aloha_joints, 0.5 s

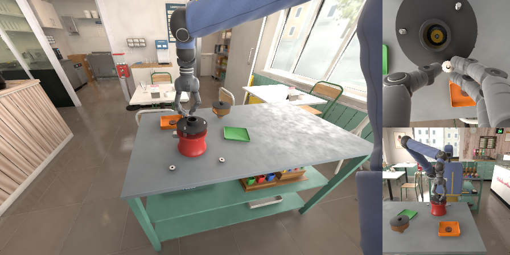R joints 137 21 -122 104 -67 38 84, 722 -65 1036, 0 0 -100, 9 100 0, 13, tips 0 -18 177, 15 17 178, -15 17 178. Torso joints 503. Camera 143 -14 1337, 82 -10 -57, -12 -99 0
[2.383, 0.372, -2.130, 1.822, -1.171, 0.663, 1.463, 0.08, 0.000, -0.018, 0.177, 0.015, 0.017, 0.178, -0.015, 0.017, 0.178, 0.503]

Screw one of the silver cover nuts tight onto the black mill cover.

[2.425, 0.342, -2.207, 1.832, -1.084, 0.682, 0.798, 0.14, 0.000, -0.022, 0.177, 0.015, 0.022, 0.178, -0.015, 0.021, 0.178, 0.502]
